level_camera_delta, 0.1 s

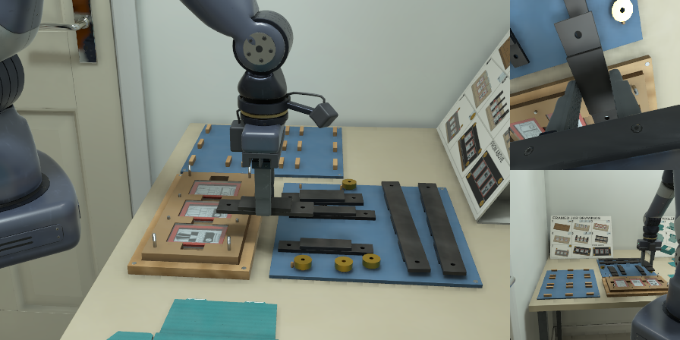R 8 403 821, 0 100 1, -12 1 -99, 34. Base. Camera 480, -1 40 92, 100 2 0

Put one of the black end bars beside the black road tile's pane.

R450500483499499500497 B500500500
